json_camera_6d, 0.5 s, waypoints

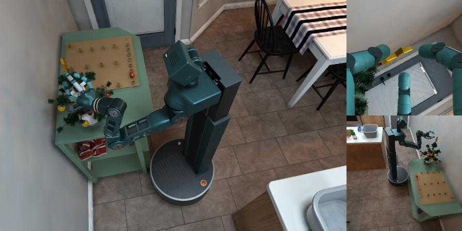R -435 -155 970, -67 -74 5, 70 -66 -27, 45, tips 0 -31 152, 27 16 153, -27 15 153. Base. Camera 2048, 2 -53 -85
{"arm": {"position": [-0.435, -0.155, 0.970], "rotation": [-0.226, 0.146, -0.963, 0.704, -0.659, -0.265], "gripper": 0.045, "thumb": [0.000, -0.031, 0.152], "index": [0.027, 0.016, 0.153], "middle": [-0.027, 0.015, 0.153]}, "base": [0.000, 0.000, 0.000]}

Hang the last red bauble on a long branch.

{"arm": {"position": [-0.444, -0.252, 0.946], "rotation": [0.088, -0.408, -0.909, 0.629, -0.684, 0.369], "gripper": 0.045, "thumb": [0.000, -0.031, 0.152], "index": [0.027, 0.016, 0.153], "middle": [-0.027, 0.016, 0.153]}, "base": [0.000, 0.000, 0.000]}
